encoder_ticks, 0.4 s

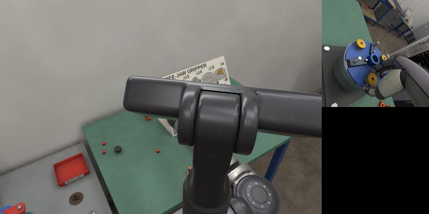R joints 107 -4 -39 60 11 -78 124, 502 -356 962, 1 1 -100, -84 -55 -1, 26, tips 13 21 104, 20 59 106, 6 59 105, -8 34 49. Torso joints 834. Base. Camera -73 125 1721, 68 -35 -64, -50 -87 -5
3262,1998,1605,2726,2171,1156,3460,26,13,21,104,20,59,106,6,59,105,-8,34,49,834,0,0,2048

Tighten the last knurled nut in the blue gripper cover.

3439,1899,1688,3134,1965,1759,3020,27,12,19,104,20,59,106,5,60,105,-9,33,54,834,0,0,2048
